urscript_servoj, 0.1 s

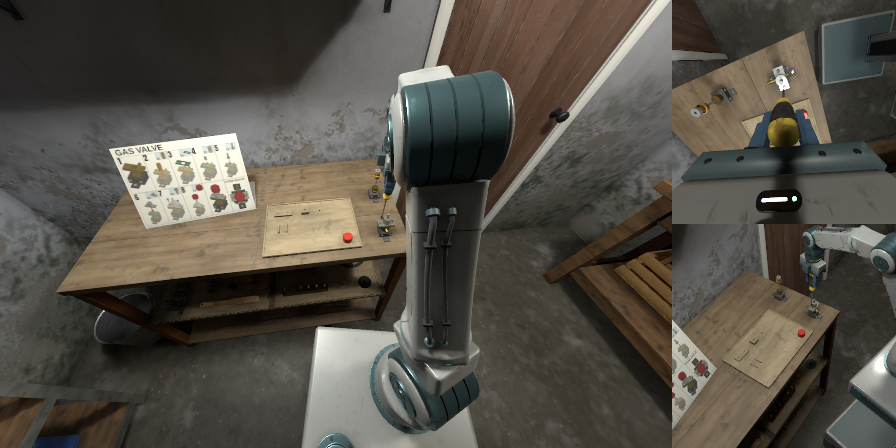R joints -31 21 -34 98 13 65 87, 547 34 240, 0 0 -100, -100 7 0, 32. Torso joints 524. Camera 1 156 691, 64 4 -77, 7 -100 0
servoj([-0.5325, 0.3703, -0.5918, 1.7042, 0.2228, 1.1323, 1.5205])
rq_move(180)
set_torso([0.524])

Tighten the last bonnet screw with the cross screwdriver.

servoj([-0.4580, 0.3415, -0.4931, 1.6864, 0.1731, 1.1539, 1.0734])
rq_move(201)
